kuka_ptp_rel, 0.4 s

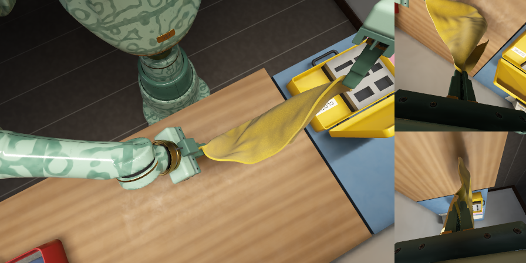R joints 102 39 -117 98 129 -42 -33, 492 -86 317, 12 59 -80, -99 10 -7, 3. L joints 120 40 -98 91 130 -89 91, 540 164 539, 36 -25 -90, -16 93 -32, 3. Torso joints 454. Base. Camera 545 -128 874, -17 10 -98, 51 86 -1

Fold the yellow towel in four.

R: PTP_REL {A1 5.92, A2 2.85, A3 -2.26, A4 -0.79, A5 2.90, A6 -6.80, A7 0.06}
R: GRIP(0.0)
L: PTP_REL {A1 -0.13, A2 0.46, A3 -1.52, A4 0.39, A5 -1.14, A6 4.81, A7 11.52}
L: GRIP(1.0)
